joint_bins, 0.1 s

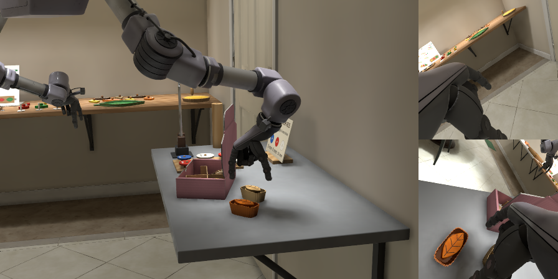R joints -1 44 73 75 -91 -121, 304 -512 875, 7 -6 -100, -26 96 -8, 61, tips 15 -5 124, 25 98 126, 5 43 74, -11 40 66, -27 38 60. L joints -32 29 98 -25 -48 93, 303 509 892, 18 6 -98, -54 -83 -15, 55, tips 15 1 125, 25 -94 126, 5 -44 74, -11 -40 66, -27 -38 59. Torso joints 623. Base. Camera -575 -1410 1247, 62 75 -21, 77 -64 -3

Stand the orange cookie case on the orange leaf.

127 130 117 136 126 109 162 128 128 128 128 128 128 128 128 128 128 128 128 128 128 128 128 128 128 128 128 128 145 128 128 128 128 128 128 128 128 128 128 128 128 128 128 128 128 128 128 128
